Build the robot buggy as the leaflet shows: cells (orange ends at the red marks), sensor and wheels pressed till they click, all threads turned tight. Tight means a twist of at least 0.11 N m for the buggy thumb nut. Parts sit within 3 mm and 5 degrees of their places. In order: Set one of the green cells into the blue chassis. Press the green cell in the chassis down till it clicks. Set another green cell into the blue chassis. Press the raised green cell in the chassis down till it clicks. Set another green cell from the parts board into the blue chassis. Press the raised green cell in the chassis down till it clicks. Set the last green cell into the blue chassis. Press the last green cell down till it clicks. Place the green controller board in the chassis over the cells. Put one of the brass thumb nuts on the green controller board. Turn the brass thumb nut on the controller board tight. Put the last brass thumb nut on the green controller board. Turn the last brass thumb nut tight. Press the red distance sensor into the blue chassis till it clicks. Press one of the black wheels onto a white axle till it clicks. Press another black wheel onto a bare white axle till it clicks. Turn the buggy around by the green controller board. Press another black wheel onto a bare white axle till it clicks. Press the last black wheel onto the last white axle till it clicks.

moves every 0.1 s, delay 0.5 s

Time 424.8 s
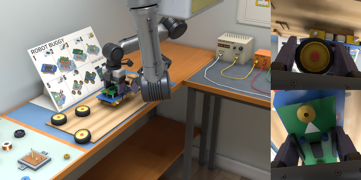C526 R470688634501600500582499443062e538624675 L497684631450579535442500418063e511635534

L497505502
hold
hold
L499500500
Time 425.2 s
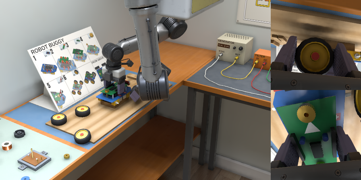C526 R470688633501600500582499443062e538624675 L496695632449579535442500418063e509635537

L498500500
L497500501
L496500502
L495501503
L495501504
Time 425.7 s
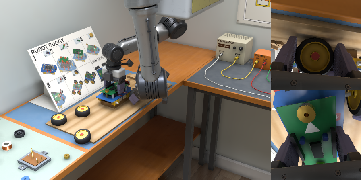C526 R470688634501600500582499443062e538624675 L495697632450579535442500418063e508636539

R501500499 L494501504
R503501499499501499500 L493501504
R504501498499502498500 L493501504
R506501496498503498500 L492501505
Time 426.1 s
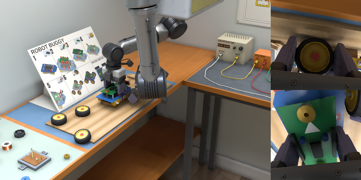C526 R470688633501600500582499443062e538624675 L494697633450579535442500418063e508636539

R507501495498504497500 L490501506
R508502494 L489501507
hold
hold
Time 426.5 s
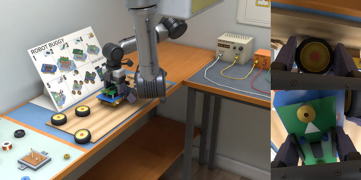C526 R470688634501600500582499443062e538624675 L493697634450579535442500419063e507636540

hold
R507502495498503497500 L492501504
R505501496498502498500 L494501503
R503501498499501499500 L497501501
R501500499 L499501500
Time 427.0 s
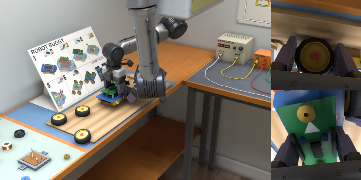C526 R470688634500600500582500443062e539624675 L492697634450579535442500418063e507636541

R500500500500500500500 L500501499
L502501498
hold
hold
L500500499
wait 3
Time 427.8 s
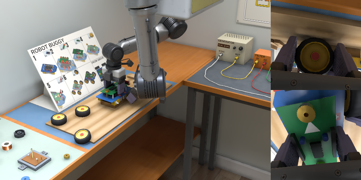C526 R470688634500600500582499443062e538624675 L492697634450579535442500418063e507636541

L500500500500500500500
hold
hold
hold
L500500500500500500519
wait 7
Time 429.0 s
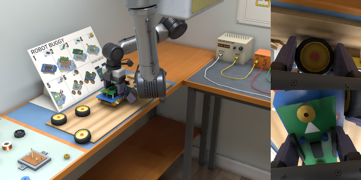C526 R470688634501600500582499443062e538624675 L492697634450579535442500419063e507636541

L501498499
L504488497
L507478492499502501500
L507473484496509505500
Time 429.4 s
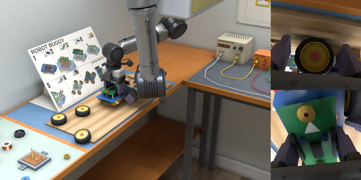C526 R470688634501600500582499443062e538624675 L492697634450579535442500418082e507636541

L504474476493516510500
L496481474490521513500
L490488474489523514500e470498471
L485492476488524515500e465497474
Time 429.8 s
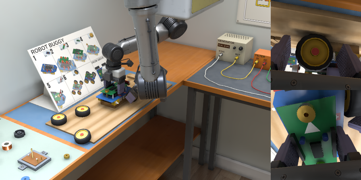C526 R470688634501600500582499443062e538624675 L493694633450579535442500419082e508636539

L483495477487523515500e465496477
L481496478487523515500
L480497480487522515500
L479498481486522515500
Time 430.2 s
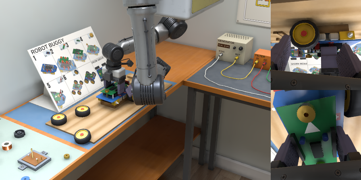C526 R470688634501600500582499443062e538624675 L494685624448576539425482436082e505635528

L479498483485521514500
L478498485484521513500
L478499487484522512500
L477501488483521512500e465488496
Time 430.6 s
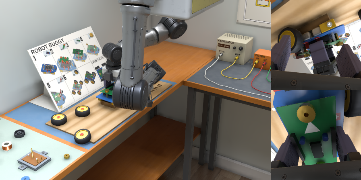C526 R470688634501600500582499443062e538625675 L486682614446572544416455470082e490634518

L477501489482520513500
L478500492483520514500
L478500493484520515500
L478500495485520516500
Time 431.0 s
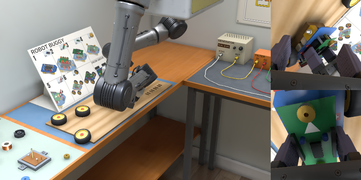C526 R470688634501600500582499443062e538624675 L477681607446571545423436508082e476630512

L478500497485520516500
L477501498484519516500
L477501499483518516500
L476501501483518516500e477490511
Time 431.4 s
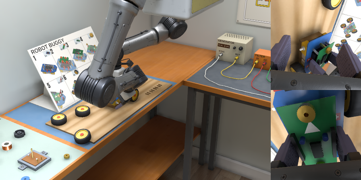C526 R470688634501600500582499443062e538624675 L468682603445571544445430546082e463625511

L475501502483517517500
L474501505482517517500
L475502506481516517500
L474501508481515516500
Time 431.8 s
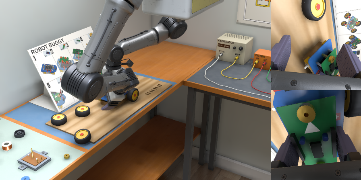C526 R470688634501600500582499443062e538624675 L458682602441568544479435573082e454621512

L475501509480515516500
L476502509481514516500
L479503509483512514500
L485507506488508511500
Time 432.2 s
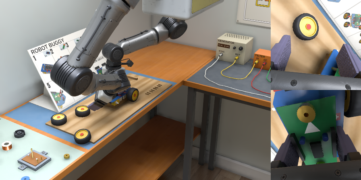C526 R470688634501600500582499443062e538624675 L448682603436564543515455588082e445617517

L491509504493504507500
L497508501497502503500
Le498499504
hold
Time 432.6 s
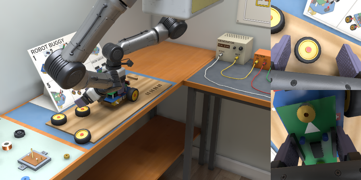C526 R470688634501600500582499443062e538624675 L437683607430559540541488590082e439614524

hold
L500507500
L500514500
L501520500
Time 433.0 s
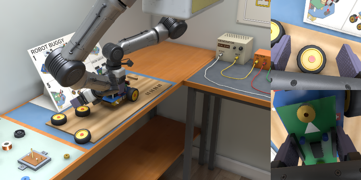C526 R470688634501600500582499443062e538624675 L434686608427557539547500588082e438615529

L501522500
L501519500
L500513500
L500506500
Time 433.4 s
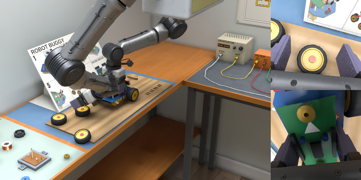C526 R470688634501600500582499443062e538624675 L433688608427557539547500588082e438614530

hold
hold
hold
L500500500499500500469
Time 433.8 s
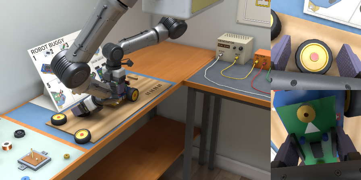C526 R470688634501600500582499443062e538624675 L434696608427557539547500588082e442618532

hold
hold
hold
hold
hold
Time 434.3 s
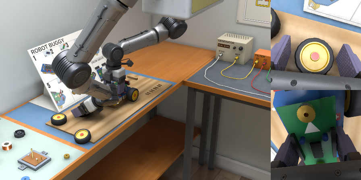C526 R470688634501600500582499443062e538624675 L434697608427557539547500588082e442618533

hold
hold
L500494500501499500500
L501483500502499499500
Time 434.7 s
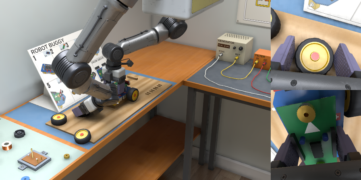C526 R470688634501600500582499443062e538624675 L434697608427557538547500588066e442618533

L504478500505496496500
L509480499511490491500
L514484500517485487500
L516488500519483486500e507503489
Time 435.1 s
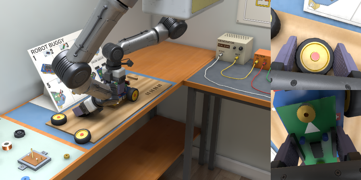C526 R470688634501600500582499443062e538624675 L434697608427557538547500588063e442618533

L517490501519483486500
L517492500519483486500
L516493500518482486500
L516493500518482486500
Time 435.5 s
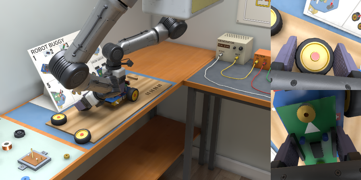C526 R470688634501600500582499443062e538624675 L437689608429559538537486592063e441617529

L516494501517482486500
L516495500517481486500
L517495500517480486500
L517495500516480486500
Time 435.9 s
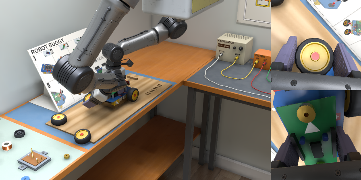C526 R470688634501600500582499443062e538624675 L444684608432563537507455589063e445619524

L516496500516481487500e516507495
L516497500516480487500
L516497500516480487500
L516497500516480487500
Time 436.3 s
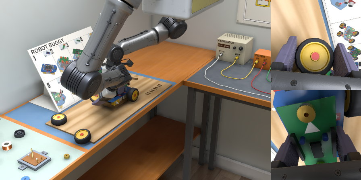C526 R470688634501600500582499443062e538624675 L450682608436568535472437572063e452622520

L516497501516480488500
L516497501516479489500
L517498500516479489500
L517499500516479488500
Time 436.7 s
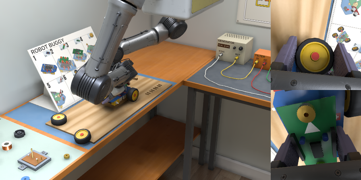C526 R470688634501600500582499443062e538624675 L457680608440573534441431543063e459625518

L517499501516479488500e524505497
L517499501515478488500e524505498
L517500500514478487500
L517501500514478487500
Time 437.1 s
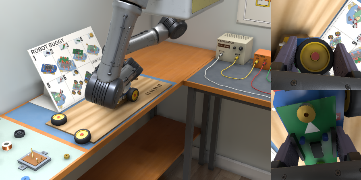C526 R470688634501600500582499443062e538624675 L464679608443575533422438506063e469629515

L517501500514478487500
L517502500514478487500
L516504500513479488500
L515506501512480489500
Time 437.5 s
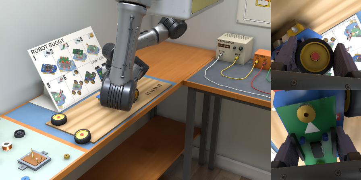C526 R470688634501600500582499443062e538624675 L471679608446578533416456468063e480631514

L510507503510483491500
L503508504507488494500e510501505
L499507504504493497500
hold
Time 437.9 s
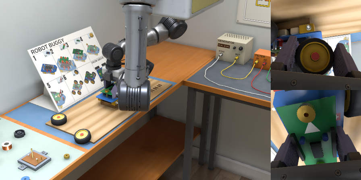C526 R470688634501600500582499443062e538624675 L479680608451581533426482435063e493632513

hold
hold
L500508500
L500518500
